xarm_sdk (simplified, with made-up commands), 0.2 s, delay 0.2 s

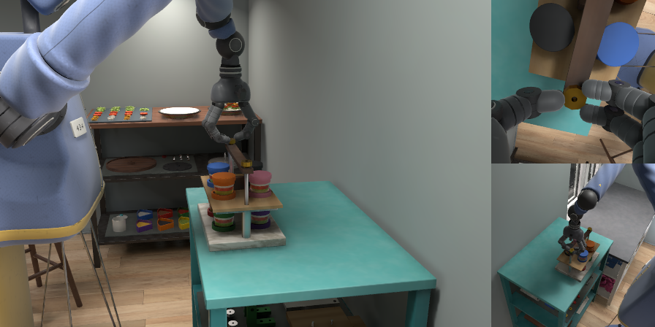R 539 62 211, 0 -1 -100, -96 -28 0, 17, tips 0 -21 158, 15 19 160, -15 19 160. Base. Camera 454 -1282 530, 9 96 -27, 100 -9 0
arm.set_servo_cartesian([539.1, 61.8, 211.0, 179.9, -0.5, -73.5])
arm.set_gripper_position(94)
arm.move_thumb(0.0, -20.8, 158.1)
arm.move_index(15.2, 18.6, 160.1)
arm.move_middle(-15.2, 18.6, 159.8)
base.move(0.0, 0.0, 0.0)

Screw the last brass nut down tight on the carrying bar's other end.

arm.set_servo_cartesian([539.4, 60.1, 209.9, 180.0, -0.5, -118.1])
arm.set_gripper_position(13)
arm.move_thumb(0.0, -9.6, 151.6)
arm.move_index(15.2, 8.0, 154.7)
arm.move_middle(-15.2, 8.9, 155.4)
